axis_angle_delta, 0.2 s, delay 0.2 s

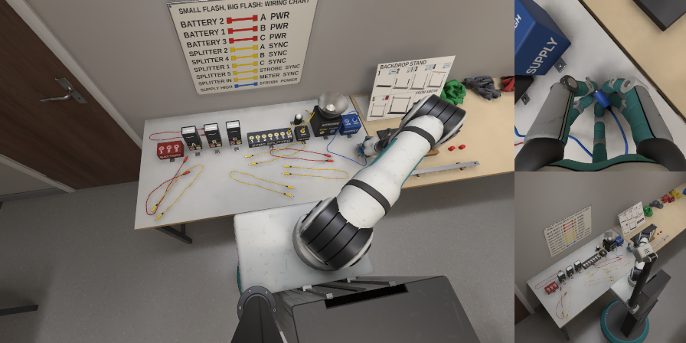R 513 -486 781, 49 -7 -87, -86 12 -50, 27, tips 0 -20 146, 19 -6 145, 14 16 146, -14 17 146, -19 -6 145. Base. Camera 4 173 1741, 44 -7 -90, -17 -99 0

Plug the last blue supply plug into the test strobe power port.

position: -0.3 0.0 0.4; rotation: -0.14 -0.99 0.01 14.9; gripper: 2.5; thumb: 0.0 -0.1 0.0; index: 0.0 0.0 0.0; middle: -0.3 0.0 -0.1; ring: 0.2 0.0 -0.1; little: 0.0 0.0 0.0
base: 0.0 0.0 0.0
